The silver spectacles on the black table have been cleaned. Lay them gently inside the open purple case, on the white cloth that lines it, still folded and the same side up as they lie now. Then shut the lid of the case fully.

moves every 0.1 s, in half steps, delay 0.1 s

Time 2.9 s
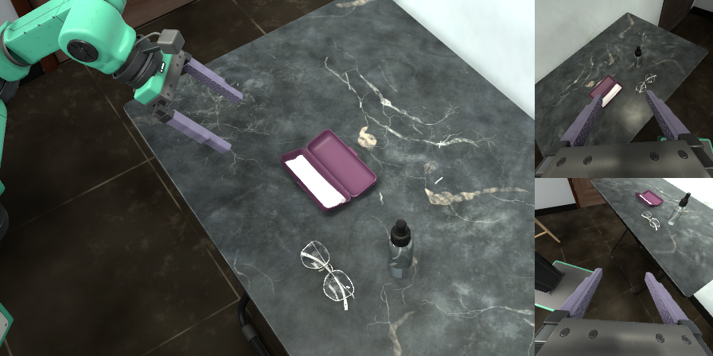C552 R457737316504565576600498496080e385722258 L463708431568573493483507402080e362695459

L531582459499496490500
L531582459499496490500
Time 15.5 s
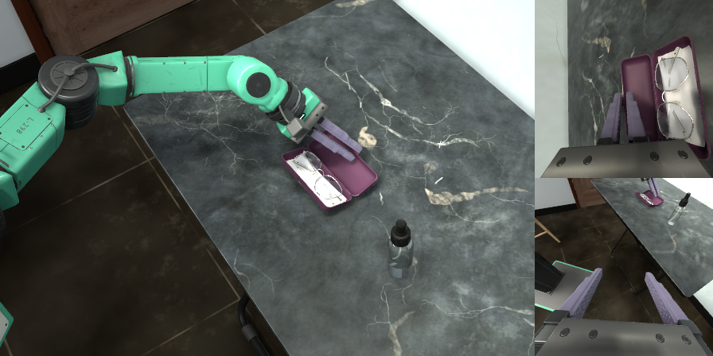C552 R457737316504565576600498497080e384722258 L506761463567574491431557456009e395701455

L490472491508500488500
L485470489513500481500
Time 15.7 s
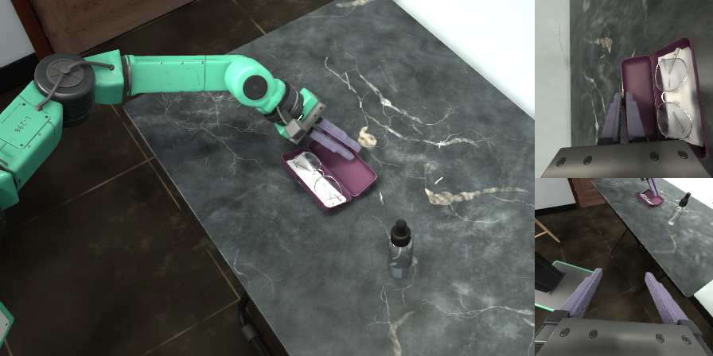C552 R457737316504565576600498497080e384722258 L505759462569572493433561457007e392700456

L483472488516500476500
L483478488517500473500
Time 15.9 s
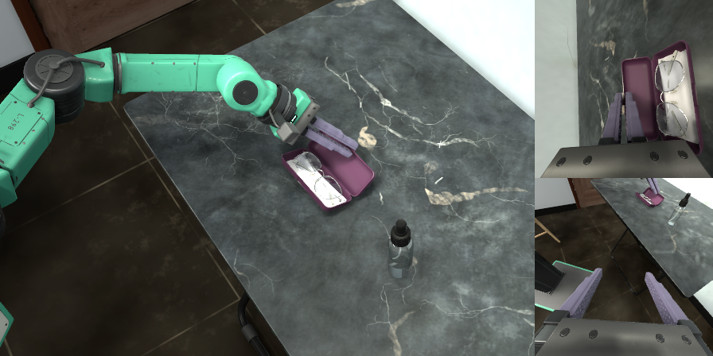C552 R457737316504564576600498497080e384722258 L504756461575566497439568460006e387699458

L483482488518502472500e464496507
L483486488518502472500e471494509
